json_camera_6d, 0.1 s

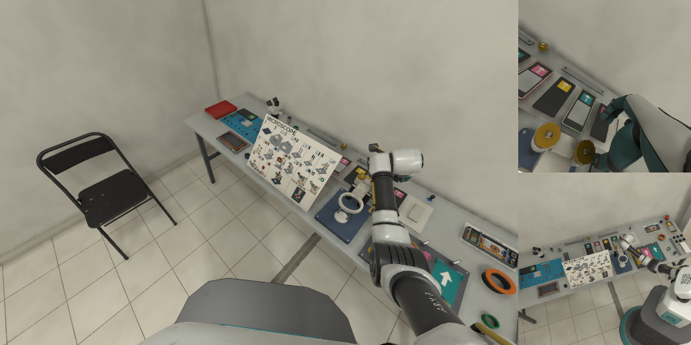R 507 35 756, 1 65 76, 78 -48 40, 55, tips 9 9 124, 24 80 125, 7 80 125, -10 40 66, -22 39 59. Base. Camera 783, 0 -65 -76
{"arm": {"position": [0.507, 0.035, 0.756], "rotation": [-0.625, -0.592, 0.509, 0.780, -0.479, 0.402], "gripper": 0.055, "thumb": [0.009, 0.009, 0.124], "index": [0.024, 0.080, 0.125], "middle": [0.007, 0.080, 0.125], "ring": [-0.010, 0.040, 0.066], "little": [-0.022, 0.039, 0.059]}, "base": [0.000, 0.000, 0.000]}

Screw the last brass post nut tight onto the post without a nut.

{"arm": {"position": [0.505, 0.036, 0.756], "rotation": [-0.623, -0.594, 0.508, 0.782, -0.477, 0.401], "gripper": 0.055, "thumb": [0.020, 0.010, 0.124], "index": [0.024, 0.080, 0.126], "middle": [0.007, 0.080, 0.125], "ring": [-0.010, 0.040, 0.065], "little": [-0.021, 0.039, 0.060]}, "base": [0.000, 0.000, 0.000]}
